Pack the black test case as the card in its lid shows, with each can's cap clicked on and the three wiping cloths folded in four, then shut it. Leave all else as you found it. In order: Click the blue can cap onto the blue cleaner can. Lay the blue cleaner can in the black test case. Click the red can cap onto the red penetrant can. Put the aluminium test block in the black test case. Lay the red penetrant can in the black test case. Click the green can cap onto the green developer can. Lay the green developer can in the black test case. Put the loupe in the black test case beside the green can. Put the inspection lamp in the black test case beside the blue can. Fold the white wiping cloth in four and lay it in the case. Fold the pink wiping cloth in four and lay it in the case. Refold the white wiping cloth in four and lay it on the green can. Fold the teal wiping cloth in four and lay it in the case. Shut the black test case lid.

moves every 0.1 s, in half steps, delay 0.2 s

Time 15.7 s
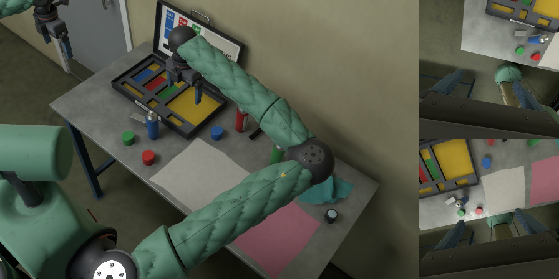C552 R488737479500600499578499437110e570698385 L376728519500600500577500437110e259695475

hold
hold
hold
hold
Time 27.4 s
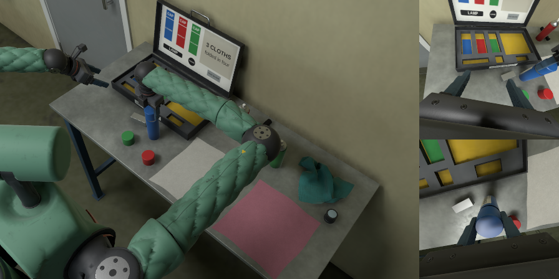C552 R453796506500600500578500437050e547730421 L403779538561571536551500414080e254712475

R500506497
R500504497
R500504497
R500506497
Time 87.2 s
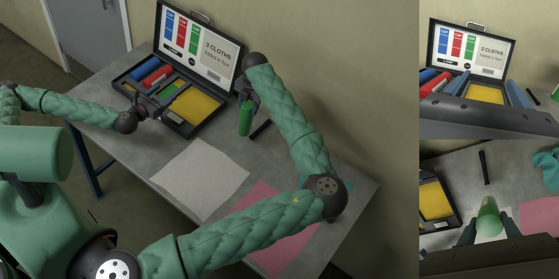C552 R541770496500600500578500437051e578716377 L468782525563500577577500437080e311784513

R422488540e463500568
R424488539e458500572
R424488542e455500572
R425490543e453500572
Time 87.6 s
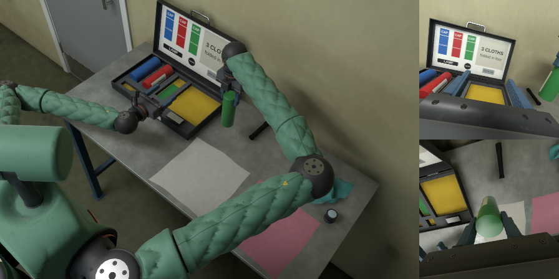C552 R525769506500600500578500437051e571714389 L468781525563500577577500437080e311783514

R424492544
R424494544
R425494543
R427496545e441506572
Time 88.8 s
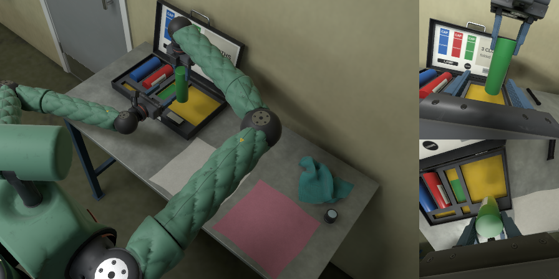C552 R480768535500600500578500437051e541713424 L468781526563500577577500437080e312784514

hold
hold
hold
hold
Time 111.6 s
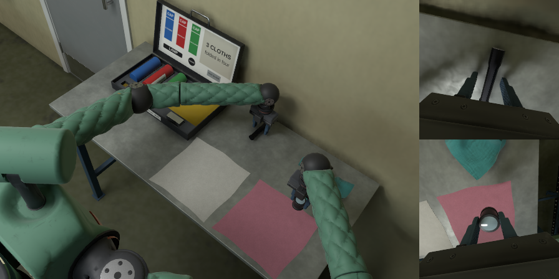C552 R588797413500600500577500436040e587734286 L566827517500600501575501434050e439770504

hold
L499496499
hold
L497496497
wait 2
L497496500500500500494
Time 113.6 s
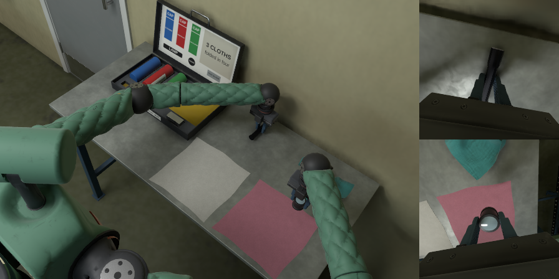C552 R588797413500600500577500436040e587734286 L566827517499600500575500434020e439770504

hold
hold
hold
R490496507e505496520 L496482498
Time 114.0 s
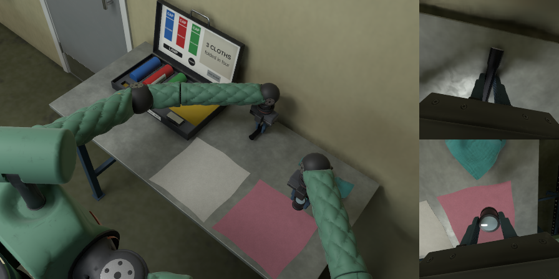C552 R588797413500600500577500436040e587734286 L566827517499600500575501434020e439770504

R480496514 L496464498
R468496525 L496442498
R459498533 L494428500
R452498540 L486412502500502500500e505462506
R445498544e511500561 L470410506500506500500e490462515
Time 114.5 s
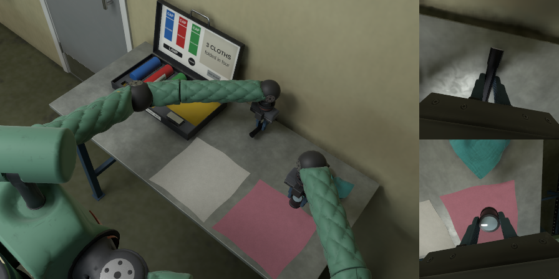C552 R584797416500600500577500436040e589733291 L566820517499600500575501434020e439766505

R443496545e511496564 L440436515500514500500e464480529
R442494546e511498567 L416462522499524499500e438496539
R442498546e508504567 L402484527499526499500e424506542
R442498549e508506570 L399490530500528500500
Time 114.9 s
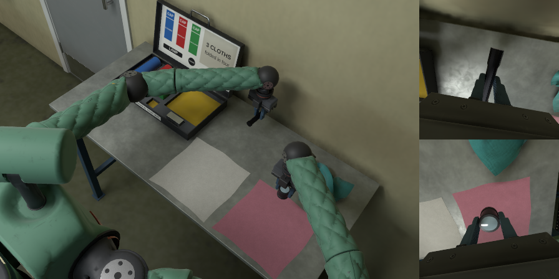C552 R574797426500600500577500436040e591732302 L558805519500600501570501429020e428761513

R445498546e505504572 L402496527499526501500
R446500545e503504574 L400498525499526501500
R445498544e502504572 L400496525500526500500
R443496545e501504574 L402492527500526500500
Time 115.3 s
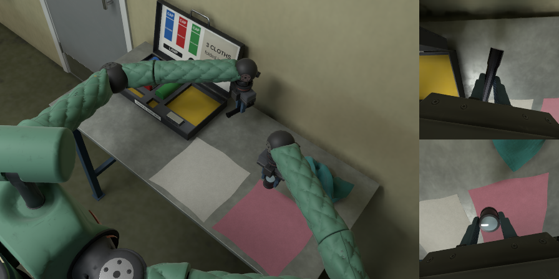C552 R562798436500600500577500436040e592732315 L537804525500600500554500416020e408762523

R442498546e499508575 L397496528499528501500
R445498546e496504575 L400494528499526501500
R445500546e495504576 L399496527500526500500
R443496548e494502575 L402494527500526500500
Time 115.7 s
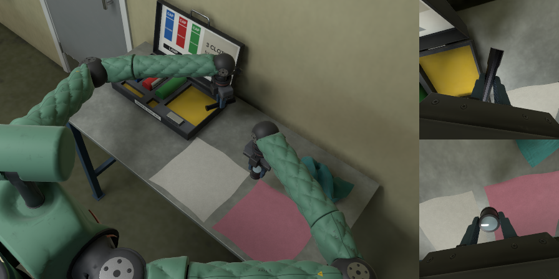C552 R551798446500600500577500436040e592732328 L517803531500600500537500407020e387762528

R442496546 L399494527500528500500
R443500545 L400498525500526500500
R443498545 L400494528500526500500
R445498546 L403494528499526501500
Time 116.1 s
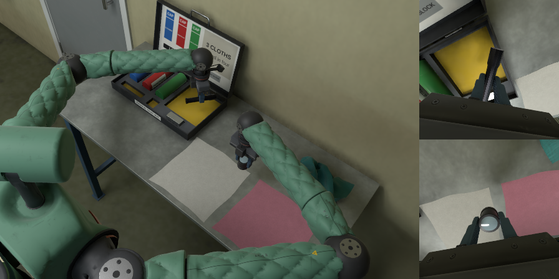C552 R540798456500600500577500436040e590731342 L496803536501600500518500402020e367761531

R445498546e482504577 L403496531500528500500e421490498
R446500545e481502576 L407498533500530500500e424488495
R443498545e478504576 L404498538500532500500e424490492
R445498544e477508574 L408500540500532500500e430496489
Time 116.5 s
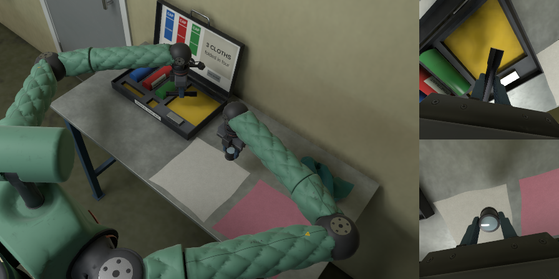C552 R528798466500600500577500436040e587731357 L476803543501600500498500400020e347759530

R446498545e475508573 L407502541500534500500e431494488
R448498544e472508573 L411500540501534501500
R449500542e471510568 L411500540501532501500
R446498542e468508571 L411500540500532500500
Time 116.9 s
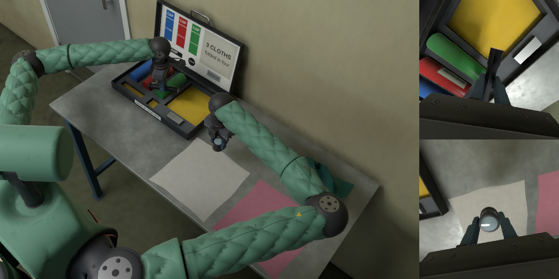C552 R516799476500600500577500436040e582731371 L456804552501600500474500403020e329756527

R446500542 L411502540500532500500
R449494545 L412496541500532500500
R446502542 L414508537501534501500
R449498542 L424516533501532501500
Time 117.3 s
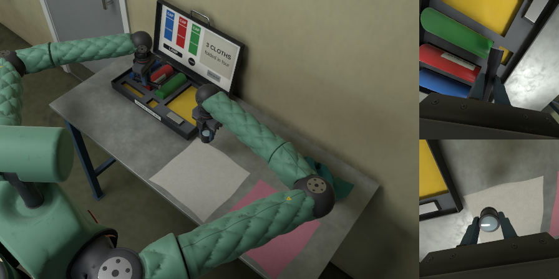C552 R505799486500600500577500436040e576732384 L437804562501600500452500412020e314754523

R454498538e463506560 L448538521501520501500e479504489
R459498533e466504554 L474556511e492512494
R471498525e472506543 L494550500e506516500
R480498516 L500536497500500500500
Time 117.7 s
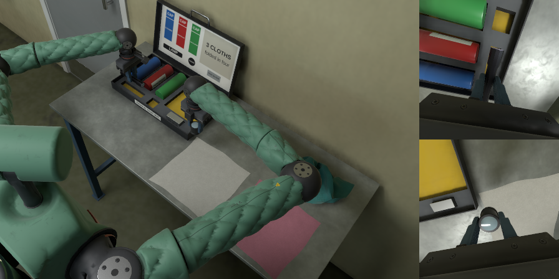C552 R495799495501600500577499436040e570732395 L423811568500600500437500423020e306754519

R489496505 L502516496
R496496498
hold
hold
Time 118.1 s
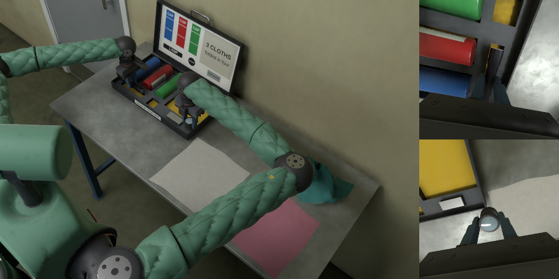C552 R491799499500600500577500436040e568732398 L423818568500600500437500423020e306755519

hold
hold
hold
R503498494 L503496497
L504496496
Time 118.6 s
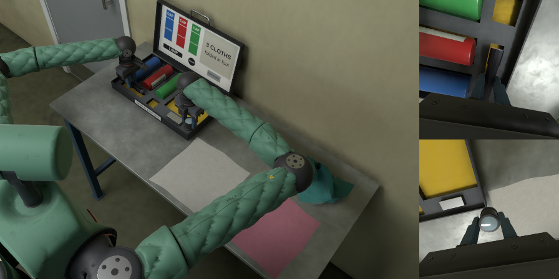C552 R491799499500600500577500436040e568732398 L423818568500600500437500423020e306755519

hold
R502496496
hold
hold
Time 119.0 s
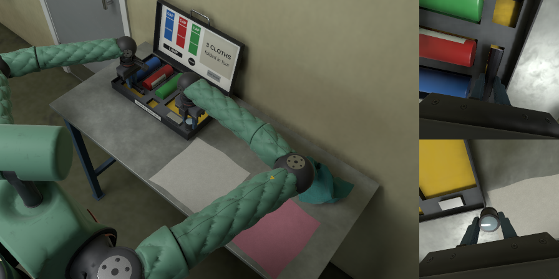C552 R491800498500600500577500436040e568732398 L423818568500600500437500423020e306755519

L499498496
L499500496
L500504494
L500508494
L500512494
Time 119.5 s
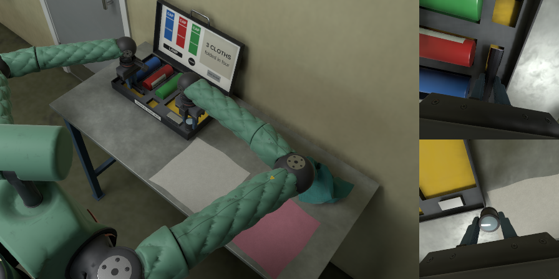C552 R491800498500600500577500436040e568732398 L423819568500600500437500423020e306756519

L499510496
L500506497
L500502497
L500500497
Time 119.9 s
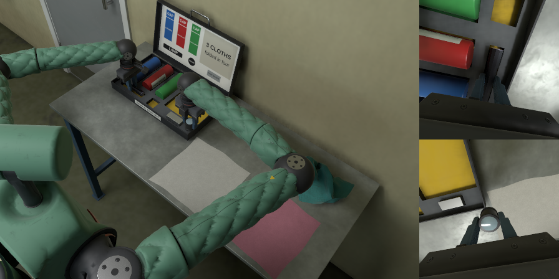C552 R491800498500600500577500436040e568732398 L423822568500600500437500423020e306756519

hold
hold
L501496499500500500514
hold
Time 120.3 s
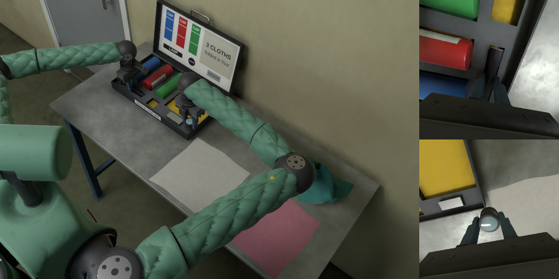C552 R491800498500600500577500436040e568732398 L423823568500600500437500423020e306757519

L500496497
hold
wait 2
R493496507 L500486497
R483496516 L500474497
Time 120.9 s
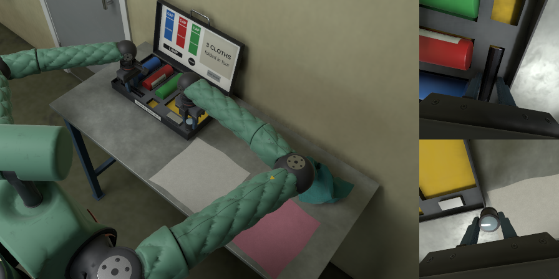C552 R491800498500600500577500436040e568732398 L423823568500600500437500423034e306757519

R472496529 L500462497
R466496537 L500454497
R456496547e453506558 L497442494
R450498552e444508566 L493436493500498500500
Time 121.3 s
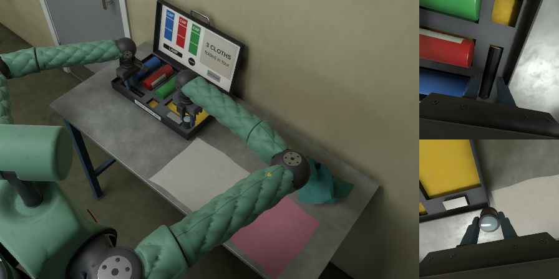C552 R487799503500600500577500436040e563733404 L423817568500600500437500423034e305755519

R449500554e441510566 L481438488500494500500e507486504
R447502555e439512563 L467444482500488500500e479486492
R447502555e436518563 L453462476500482500500
R447496558e434516565 L447464476503478500500
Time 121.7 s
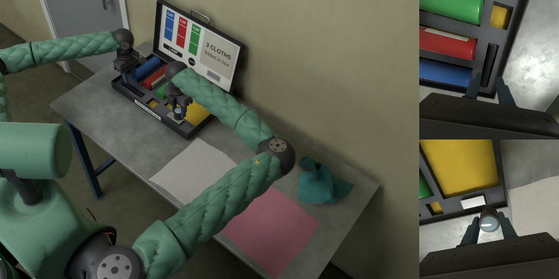C552 R477800515500600500577499436040e553733416 L420806566500600500439500421034e301751518

R449502554e435516559 L446476472500478500500
R449506554e429516559 L444480470500480500500
R447502555e426514556 L443480471500480500500
R446500556e422512557 L443480471499480501500
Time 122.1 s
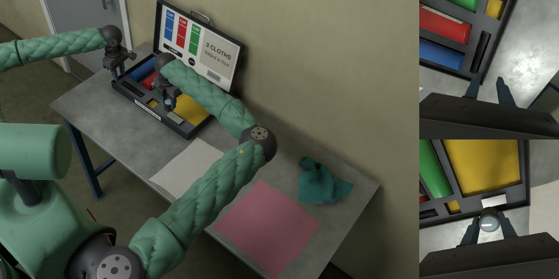C552 R466801527500600500577499436040e540735427 L409800561501600500452501412034e290746512

R447502555 L443480471499478501500
R449504554 L444478473500478500500
R455518548 L443478471500480500500
R461532540 L444478473500480500500
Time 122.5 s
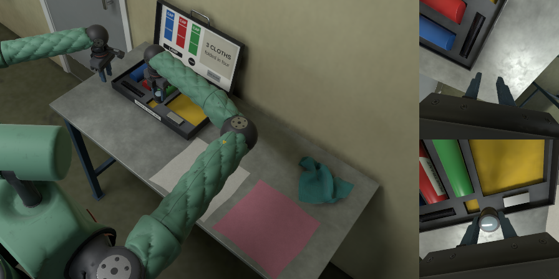C552 R455802540500600500577499436040e526736437 L397796556500600500466500406034e279743504

R478546523e447538525 L451480475500482500500
R491548508e464534517 L458484476500484500500
R501542499e477530511 L467486482499488501500
R502532496e480530508 L476490487499492501500
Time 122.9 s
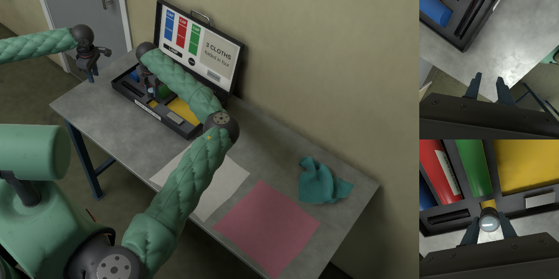C552 R448810548500600500577499436040e518741442 L385793551500600501479501402034e270738496

R500512497e481520507 L489490494500496500500
Re481514507 L496496496
hold
R500496497
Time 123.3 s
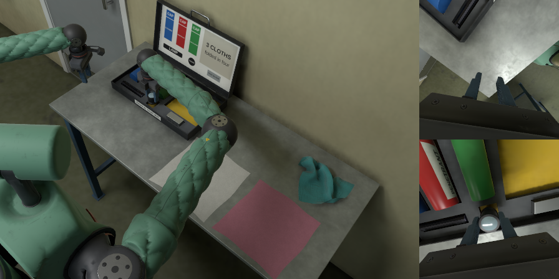C552 R448816548500600500577500436040e517744442 L381792549500600500484500401034e267737494

hold
R500498497
R500504497
R502510496
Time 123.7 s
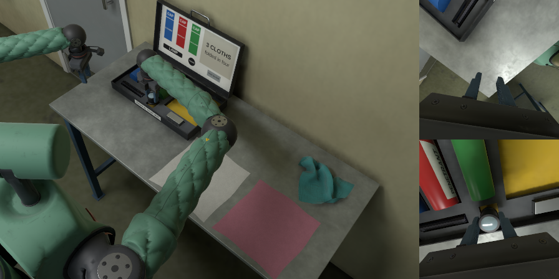C552 R448816548500600500577500436040e517744442 L381792549500600500484500401034e267737494

R502512496
R500514497
R500514497499498501500
R500510497
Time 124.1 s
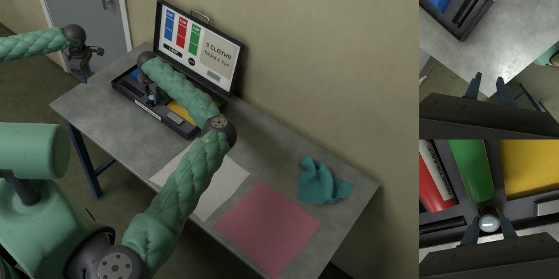C552 R448820548500600500577500436040e517746442 L381792549500600500484500401034e267737494

R500506497
hold
hold
hold
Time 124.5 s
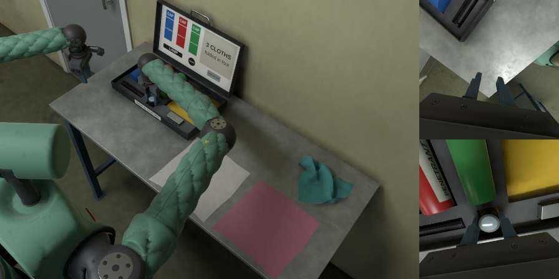C552 R448822548500600499578500437040e516748442 L381792549500600500484500401034e267737494

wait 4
R502496496501500501514
hold
hold
hold
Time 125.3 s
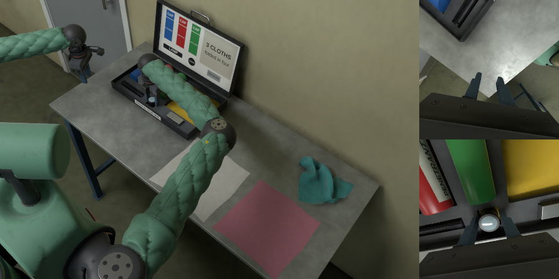C552 R448822548499600500578500437054e517748441 L381792549500600500484500401034e267737494

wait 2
R500482497 L509496486500502500512
R499464496 L519496474500506500500
R499440496e486472511 L530496458501512501500
R502428493 L538496447501516501500
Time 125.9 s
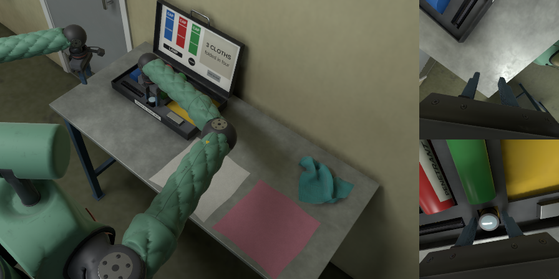C552 R448819548499600500578501437054e517747441 L383792547500600500482500402046e268737494

R512420481501494499500 L550496434500518500500
R525428463500488500500 L556496425499520499500
R543450443500478500500 L557496424500522500500
R556474425500470500500e566488462 L559498423500522500500
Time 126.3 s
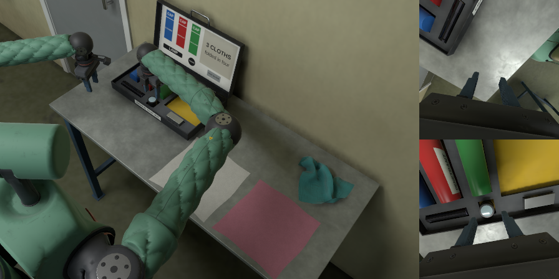C552 R450804544500600500580500440054e523738439 L392792535500600500470500405046e272739498

R560490415500466500500 L560498424500522500500e548518537
R562492414499464499500 L560498427499520501500e551516540
R560492415499464499500 L564498434500516500500e560516543
R559498414499466501500 L570506437499512499500e568528546
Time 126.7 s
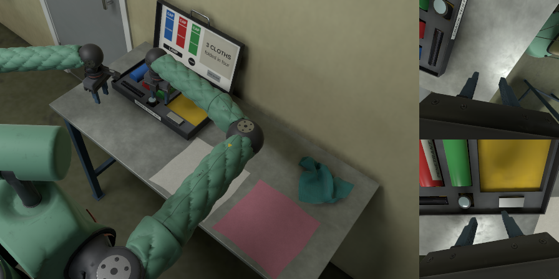C552 R462800528500600501592500461054e540734427 L405791519499600501455500411046e280742505

R560494415499466501500 L575506446499510499500e579526549
R560496415500466500500 L579508450500508500500
R562494414499466499500 L582508453500506500500
R562494414499466499500 L581506451500504500500
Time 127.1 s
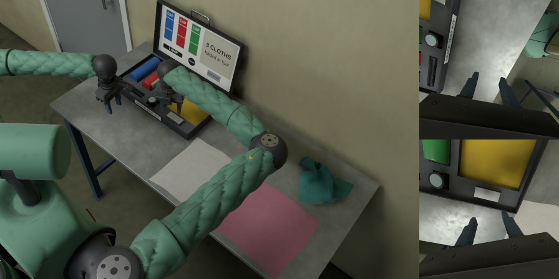C552 R475800510500600500599500485054e556733413 L420794508500600500448500414046e296747515

R562494414500466500500 L581508451500504500500
R560494415500466500500 L579508453500506500500
R562494414500466500500 L581508451500506500500
R560494415499466499500e546498424 L579508453500506500500e604524529
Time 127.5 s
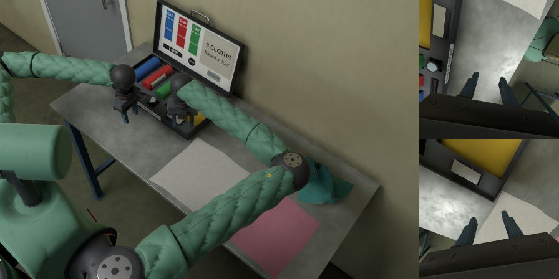C552 R488800493500600501599500510054e569734396 L438796498499600500445500416046e316754523

R560496415499466499500e545498422 L579508453
R560494415500466500500e542498414 L581508454500504500500
R558498415499466501500e541504412 L579508453500506500500
R559500414497466500500e538508409 L581510451499506499500
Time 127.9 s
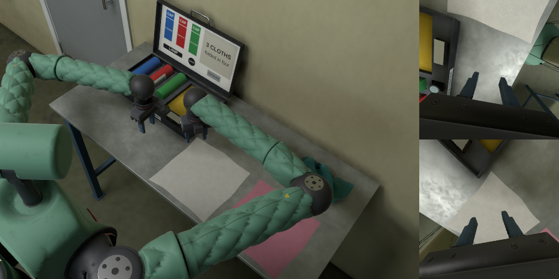C552 R501799476500600501594499534054e580732377 L454798489499600500443500418046e337758529

R555502418499466499500e531504416 L582502456500506497500
R548514419500464500500e526514417 L579510453
R543518421500464500500e525512413 L579510453501506499500
R542524422500464500500 L575518454500506500500
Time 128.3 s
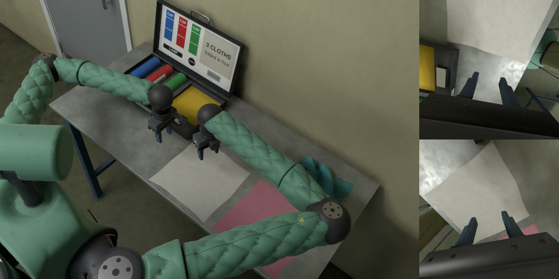C552 R512801458500600500582500557054e587733357 L471800479500600500439500420046e358762530

R537534429499466499500 L558542465500504500500
R529544443499472499500 L536564480
R515560464500482500500 L513576490
R503566483 L500568497
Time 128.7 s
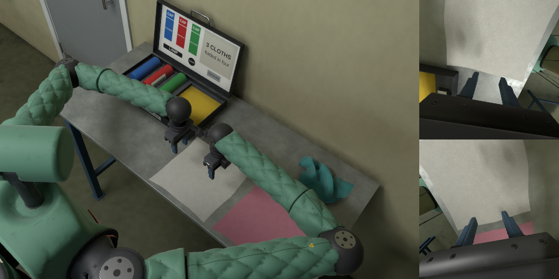C552 R521808444501600500566499576054e590736341 L484809472499600500437500422046e373768528

R500556494e497530506 L496554501
R499540499e497518511 L496536501
R499518501 L497516500
L499504499
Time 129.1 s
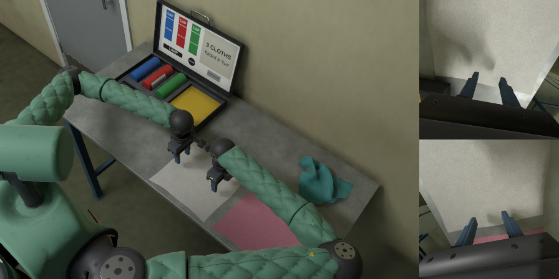C552 R522820442500600500563500577054e591742338 L485821472499600500437500422046e372774527

hold
hold
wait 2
R496498501 L497498500
R494498503 L494498500
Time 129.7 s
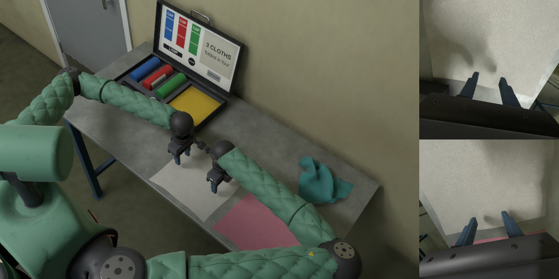C552 R522821442500600500563500577054e591742339 L485822472500600500437500422046e372774527

L494498500
hold
hold
R499500499499500499495 L499500499
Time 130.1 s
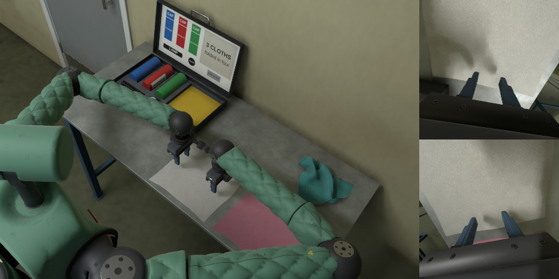C552 R521821442500600500563500577054e590742339 L484822472500600500437500422046e371774527

R499504499 L499502499
R499508499500500500500 L497506500
R499510499500500500497 L497508500
R499512499 L499512499
R499514499 L499514499
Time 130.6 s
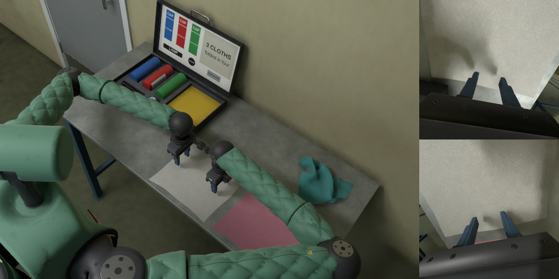C552 R521823442500600500563500577046e590743340 L484824472500600500437500422046e371775527

R500516500 L499516499
R500516500 L499514499
R500514500 L499512499
R499512499 L500510500
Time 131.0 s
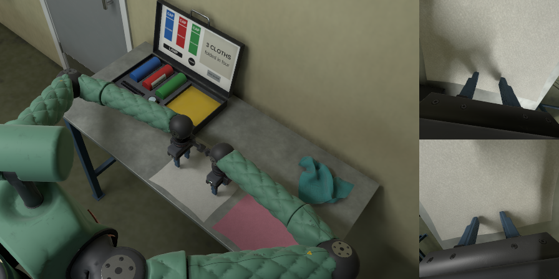C552 R522827442500600500563500577046e590745340 L484827472500600500437500422046e371777526

R499508499 L500506500
R499504499 L499504499
hold
L497502500500502500500
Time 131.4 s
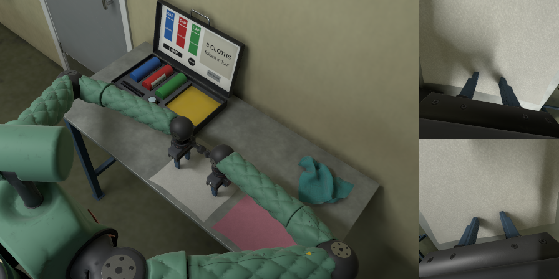C552 R522829442500600500563500577046e590746340 L485829472500600500437500422046e371778526

hold
hold
R499504499500500500497 L499502499500500500497
hold
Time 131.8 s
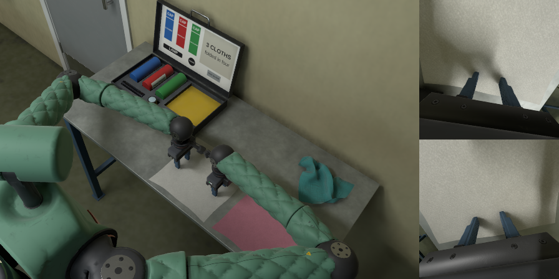C552 R522829442500600500563500577046e590746340 L484829472500600500436500423046e371778526

R499504499500500500497
L497502500500500500497
R499504499500500500497
L497502500500498500497
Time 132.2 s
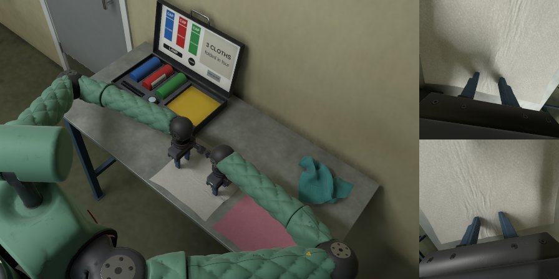C552 R522829442500600500563500577041e590746340 L485829472500600500436500423040e371778526

R499504499500500500497
L499502499500500500497
R497504497500500500497
L497502500500500500497
